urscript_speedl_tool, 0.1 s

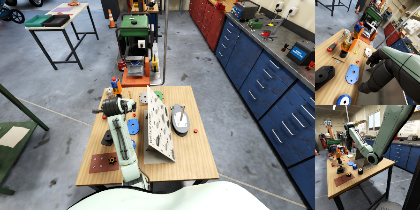R -179 640 479, -1 100 1, 12 -1 99, 76, tips 19 9 149, 27 103 150, 5 103 150, -16 104 146. Base. Head -42 49. Camera 1664, 0 75 66, 100 0 0

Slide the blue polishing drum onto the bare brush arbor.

speedl(in_tool([-0.035, -0.183, 0.132, -0.01, 0.03, 0.40]), a=5)
rq_move(87)
set_thumb([0.000, 0.000, 0.000])
set_index([0.000, 0.000, 0.000])
set_middle([0.000, 0.000, 0.000])
set_ring([0.000, 0.000, 0.000])
set_base([0.000, 0.000, 0.00])
set_head([0.00, 0.00])
